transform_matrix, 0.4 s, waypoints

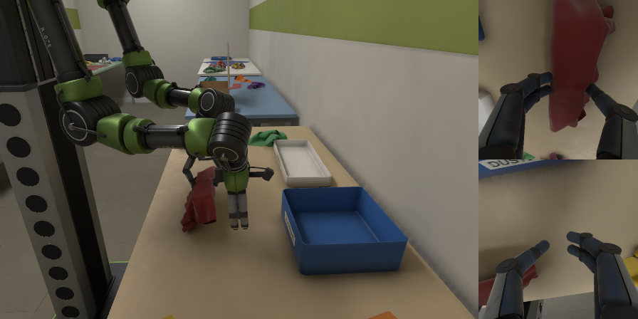R 489 -340 102, 8 -5 -100, -6 -100 5, 26, tips 0 -22 145, 12 21 146, -12 21 147. L 409 -131 97, 18 -1 -98, -98 4 -18, 50, tips 0 50 145, 12 -16 147, -12 -17 147. Base. Camera 455 -946 524, 5 91 -40, 100 -5 0
right matrix: 0.995 -0.061 0.078 0.489 -0.057 -0.997 -0.052 -0.340 0.081 0.047 -0.996 0.102; gripper: 0.026; thumb: 0.000 -0.022 0.145; index: 0.012 0.021 0.146; middle: -0.012 0.021 0.147
left matrix: -0.036 -0.983 0.181 0.409 -0.999 0.035 -0.008 -0.131 0.002 -0.182 -0.983 0.097; gripper: 0.050; thumb: 0.000 0.050 0.145; index: 0.012 -0.016 0.147; middle: -0.012 -0.017 0.147
base: 0.000 0.000 0.000

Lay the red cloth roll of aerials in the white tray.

right matrix: 0.969 -0.198 0.150 0.454 -0.195 -0.980 -0.036 -0.363 0.154 0.006 -0.988 0.134
left matrix: -0.039 -0.851 0.524 0.497 -0.999 0.034 -0.019 -0.062 -0.001 -0.525 -0.851 0.152; gripper: 0.036; thumb: 0.000 0.038 0.145; index: 0.012 -0.009 0.144; middle: -0.012 -0.009 0.144
